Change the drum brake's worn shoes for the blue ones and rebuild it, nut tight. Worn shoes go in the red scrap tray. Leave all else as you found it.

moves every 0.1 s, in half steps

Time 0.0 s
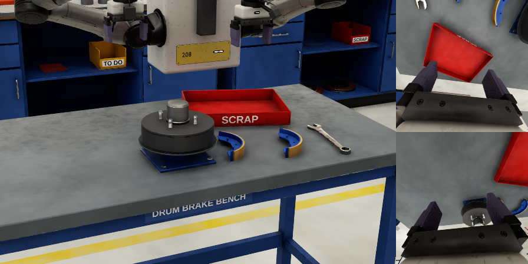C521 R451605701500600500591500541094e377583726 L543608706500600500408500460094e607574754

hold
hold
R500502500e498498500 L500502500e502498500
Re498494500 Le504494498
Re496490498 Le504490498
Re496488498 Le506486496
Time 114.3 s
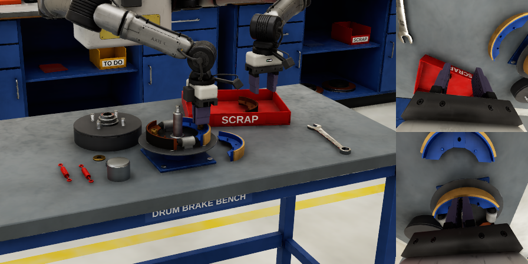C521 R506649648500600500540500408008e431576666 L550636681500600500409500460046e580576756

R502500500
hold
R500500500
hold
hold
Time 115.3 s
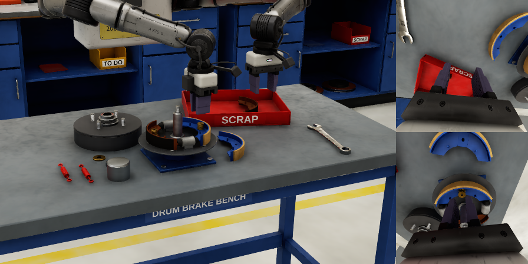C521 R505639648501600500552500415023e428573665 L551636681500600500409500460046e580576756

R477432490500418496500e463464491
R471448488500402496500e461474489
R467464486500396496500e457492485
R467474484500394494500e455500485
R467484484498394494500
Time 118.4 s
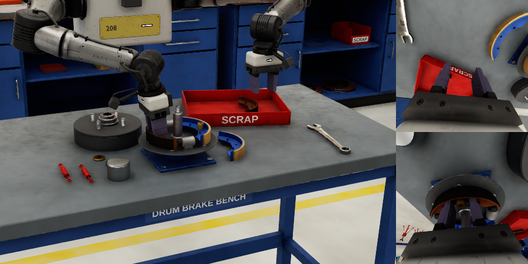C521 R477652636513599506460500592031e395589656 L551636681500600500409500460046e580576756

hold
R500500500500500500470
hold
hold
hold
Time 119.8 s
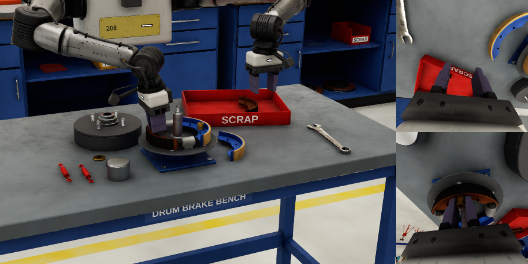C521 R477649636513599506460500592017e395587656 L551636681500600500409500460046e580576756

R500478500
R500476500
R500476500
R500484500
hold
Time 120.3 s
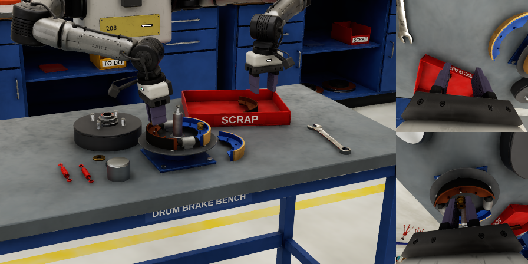C521 R477644636513599506460500592017e394585656 L551636681500600500409500460046e580576756

hold
R488488497 L481494489
R471478490 L460486475
R444476480e452482499 L435476458
R422484471e430484503 L418470448
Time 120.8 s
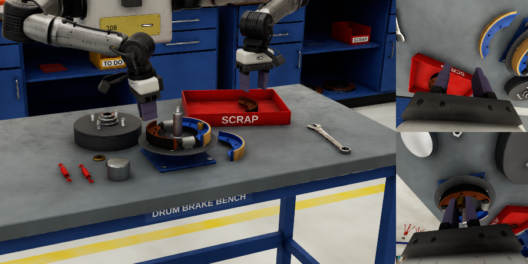C521 R469640633513599506460500592017e389582656 L541632675500600500409500460046e577574750

R401492467e414492506 L406466440
R389496464e409496510 L399468439
R387498462 L397466437
R389502462 L395472435e422484423
R401504467 L395474435e414486424
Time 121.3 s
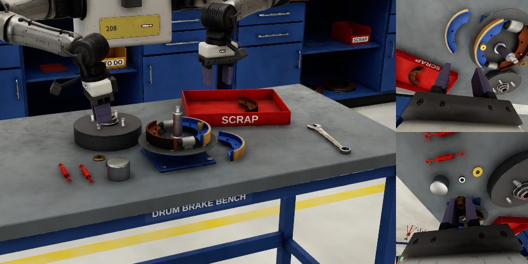C521 R441639624513599506460500592017e366582659 L514624659500600500409500460046e560570730

R416506472 L395480433e409490430
R436504480 L395488433e401500433
R457502487 L395496435e395506437
R479500493 L397512437e390518442
R494500496 L403528439e388530450
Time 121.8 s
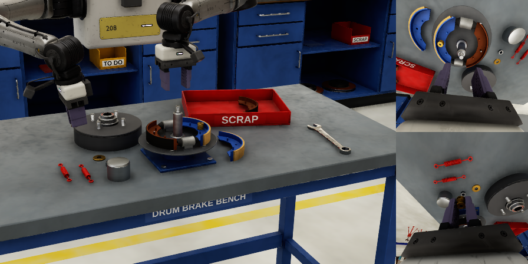C521 R428640620513599506460500592017e356582663 L486623642500600501409500460046e532571712

L420550449e401540461
L441568462498502500500e422544473
L466578478
L485576489
L500560496
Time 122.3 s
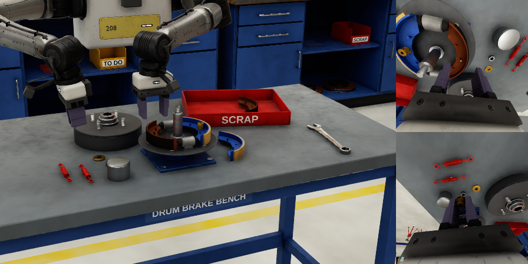C521 R428640620513599506460500592017e356582663 L474641635500600500408500460046e514582705

L502544500
L502524500
hold
hold
hold
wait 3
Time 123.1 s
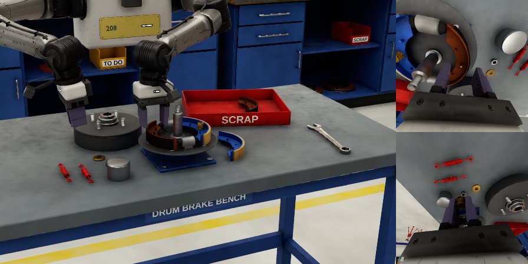C521 R428640620513599506460500592017e356582663 L475645635500600500408500460046e514586705

L500516502
L498534504500498500500
L498542504
L498536500
L500526500
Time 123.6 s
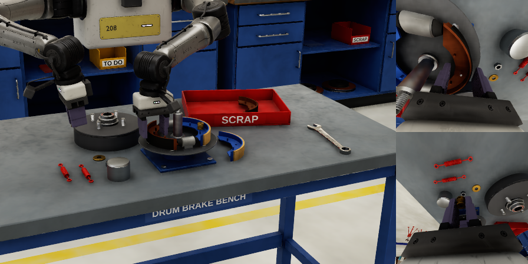C521 R428640620513599506460500592017e356582663 L474653635500600500409500460046e513591705

L500516500
L502508500
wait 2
L500500500500500500460
L500500500500500500460
L500500500500500500460
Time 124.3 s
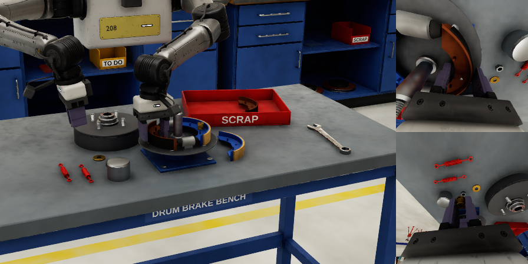C521 R428640620513599506460500592017e356582663 L475655635500600500409500460043e513592705

hold
L500500500500500500461
hold
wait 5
L500488500
L500474500
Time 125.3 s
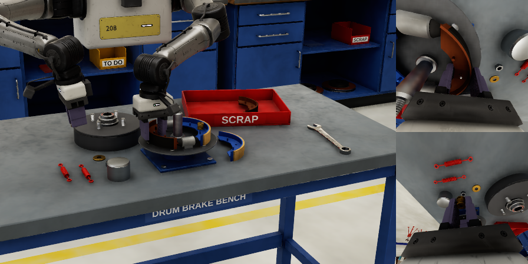C521 R428640620513599506460500592017e356582663 L474653635500600500408500460036e513592705

L502460500
L502452500e506468498
L502436504e512456501
L505418512500502500500e522444504
L514412529500504500500
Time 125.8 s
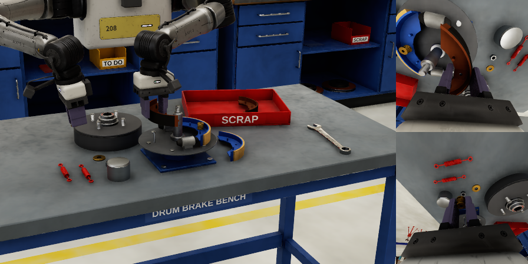C521 R428640620513599506460500592017e356582663 L475637637500600499408500460036e516582706

L524424550502508500500
L535444578502512500500
L543464597502514500500
L548488607500512500500e606474553
L550504611500512500500e598478557
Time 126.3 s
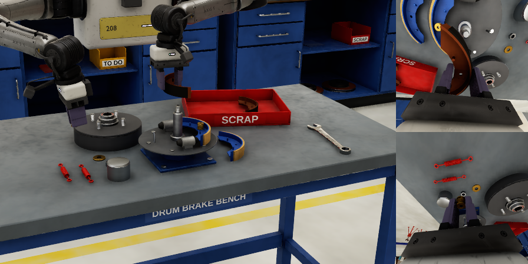C521 R428640620513599506460500592017e356582663 L486627660501600499405500470036e540571716

L550518611502512500500
L550526611502512502500
L548532609502512502500
L548536609502512500500
L548540607502510500500e567510568
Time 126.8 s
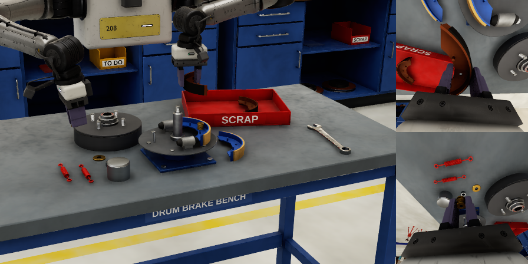C521 R428640620513599506460500592017e356582663 L499634688500600499402500481036e563571732

L548542607502510500500
L548546607502510500500
L547548605502508500500
L545548603502508500500
L545546601500506500500
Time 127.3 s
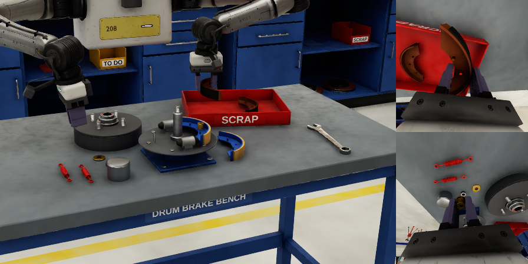C521 R428640620513599506460500592017e356582663 L510645713500600500401500488036e578577752

L540542591500504500500
L534538578502504500500e531522570
L524528556e520512551
L517518537
L509508517
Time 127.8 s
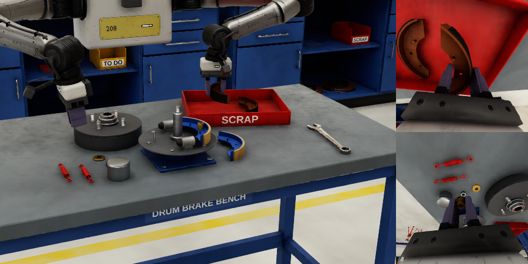C521 R428640620513599506460500592017e356582663 L518655732500600500400500491036e586583769

hold
hold
hold
hold
L500522500
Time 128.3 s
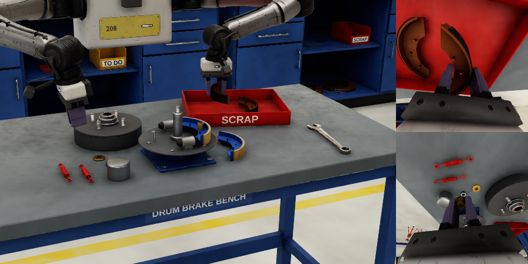C521 R428640620513599506460500592017e356582663 L518655732500600500400500491036e586583770

L500544500
R500500500 L500554500
L500550500
L500538500
L500524500500500500510
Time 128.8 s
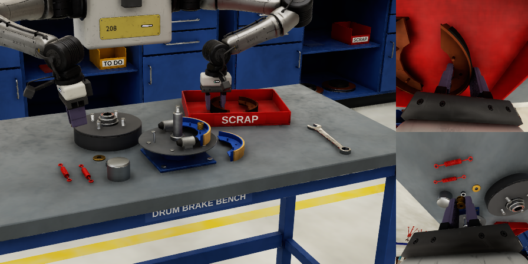C521 R428640620513599506460500592017e356582663 L518667732500600500400500491036e585591768

hold
hold
hold
hold
hold
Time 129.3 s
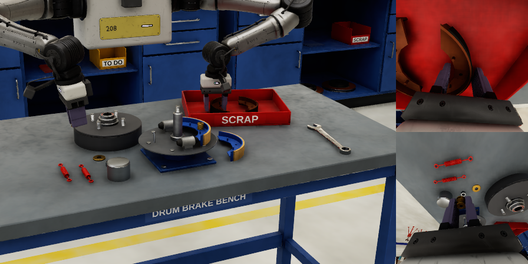C521 R428640620513599506460500592017e356582663 L518668732500600500400500491046e585591768

hold
hold
L500478500e502482502
L500458500e502470504
L500448498e504464506
L502448496500504500500
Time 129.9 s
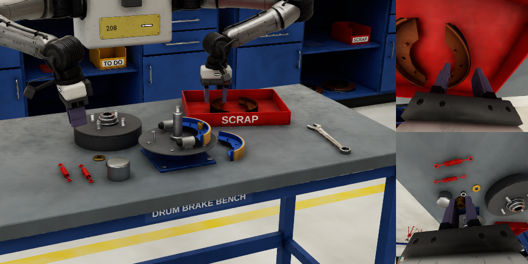C521 R428640620513599506460500592017e356582663 L518660732500600500400500491046e586586768

L504454478500528500500
L507464455500558500500
L511470431500584500500
L514474419500598500500
L516478413500602500500e479470455
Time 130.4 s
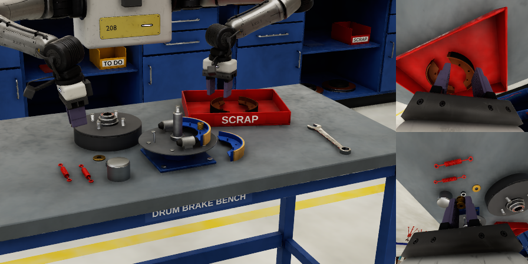C521 R428640620513599506460500592017e356582663 L521651719500600500411500545046e584578763

L516480409500606500500e479472455
L516484407498606500500e475482452
L515486405498606500500
L517490405500606500500
L518494407500606500500
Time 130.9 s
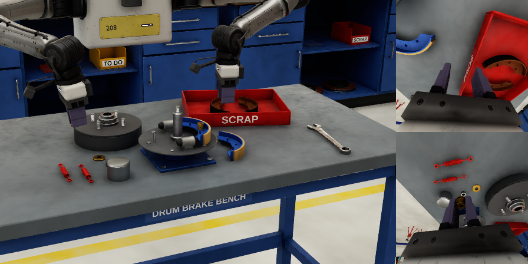C521 R428640620513599506460500592017e356582663 L525647692500600501495499600046e577574751

L518494407498606500500e468504450
L518498407498606498500e464506446
L518500407498606498500e464514448
L516504411500606500500e462520448
L514512417500604500500e460522451
